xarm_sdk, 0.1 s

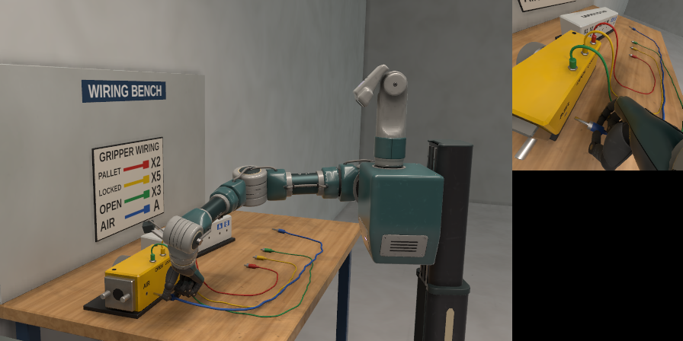R 586 65 41, 36 9 -93, -31 -93 -21, 2, tips 18 35 106, 18 59 108, 7 45 63, -10 42 56, -22 42 51. Base. Camera 321 1263 575, 5 -99 -16, -100 -5 1
arm.set_servo_cartesian([586.5, 64.5, 41.2, -167.1, -17.7, -22.3])
arm.set_gripper_position(14)
arm.move_thumb(18.4, 35.3, 105.9)
arm.move_index(18.2, 58.7, 107.9)
arm.move_middle(6.5, 45.1, 62.5)
arm.move_ring(-9.8, 41.9, 56.1)
arm.move_little(-22.2, 42.0, 50.6)
base.move(0.0, 0.0, 0.0)

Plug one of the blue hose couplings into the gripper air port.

arm.set_servo_cartesian([591.4, 63.2, 41.8, -167.1, -17.7, -22.4])
arm.set_gripper_position(0)
arm.move_thumb(21.6, 60.1, 88.1)
arm.move_index(24.5, 33.6, 88.8)
arm.move_middle(6.6, 45.1, 62.4)
arm.move_ring(-9.9, 41.7, 56.4)
arm.move_little(-21.9, 42.1, 50.5)
base.move(-0.1, -0.1, 0.0)
